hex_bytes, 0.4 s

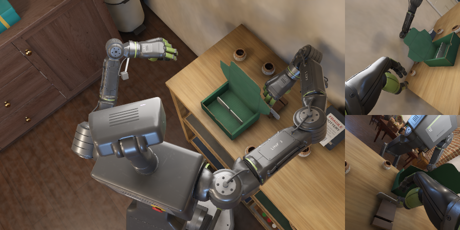R 198 1341 577, -18 98 -5, -80 -18 -58, 16, tips 15 31 124, 24 63 125, 6 63 125, -10 40 66, -21 39 60. L -184 1258 748, 51 84 20, -86 50 9, 16, tips 15 -31 124, 24 -62 125, 6 -62 125, -10 -40 66, -21 -39 60. Base. Camera 1450, -13 92 37, 99 14 0

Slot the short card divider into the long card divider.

7A57F49687E97DD907D53800800800800800800800800800800800800800800800800800800800800800D40800800800800800800800800800800800800800800800800800800
